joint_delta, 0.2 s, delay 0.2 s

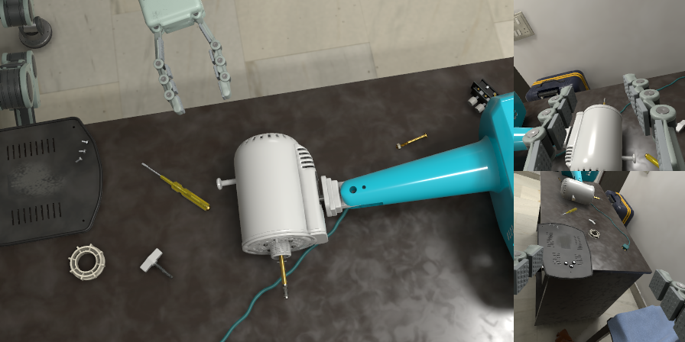R joints 52 41 2 132 -81 84 -5, 429 -100 963, 40 86 -31, 91 -35 21, 116. L joints 5 62 49 106 -115 67 -7, 535 621 953, 97 15 -20, 13 -99 -10, 58. Torso joints 118. Camera 1013 669 1976, -32 1 -95, 15 99 -4

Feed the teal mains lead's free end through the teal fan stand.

L502519427377399435529500
